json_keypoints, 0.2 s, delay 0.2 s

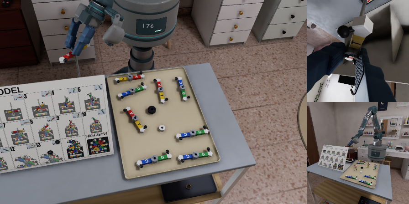R 478 -348 251, 43 -57 -70, 79 61 0, 22. Base. Camera 1232 -298 962, -57 19 -80, 21 97 8
{"arm": {"points": [425.8, -279.5, 335.3, 461.2, -360.4, 251.3, 494.8, -334.7, 251.3]}, "base": [0.0, 0.0, 0.000]}

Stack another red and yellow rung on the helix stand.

{"arm": {"points": [425.8, -279.4, 256.6, 470.1, -353.6, 172.8, 486.0, -341.5, 172.8]}}
